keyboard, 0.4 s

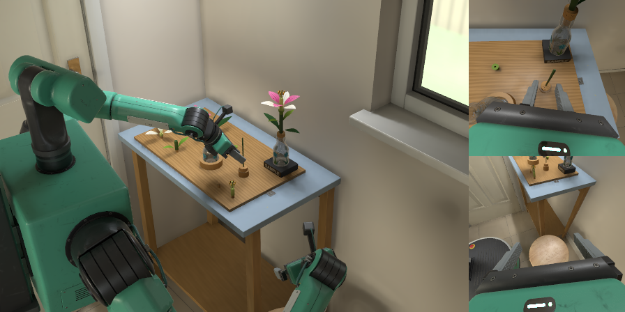R 124 1116 1177, -19 62 77, 92 -16 35, 110. L -26 1131 1681, 59 77 26, 40 0 -92, 36. Base. Camera 1209, -2 56 83, 100 3 0

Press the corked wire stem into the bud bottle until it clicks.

L> d13 f25 w5
